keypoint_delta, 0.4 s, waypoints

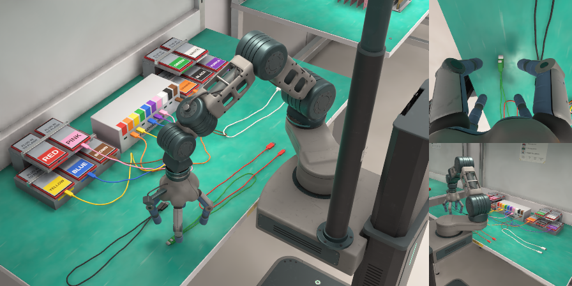R -91 1135 1043, 0 100 -1, 2 1 100, 100, tips 0 -61 158, 59 0 158, 0 58 159, -58 0 158. Base. Camera 1201, 0 64 77, 100 0 0

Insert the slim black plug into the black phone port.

R506490506500500440502500560t500467499i535500499m500535499r465500499 B500500500
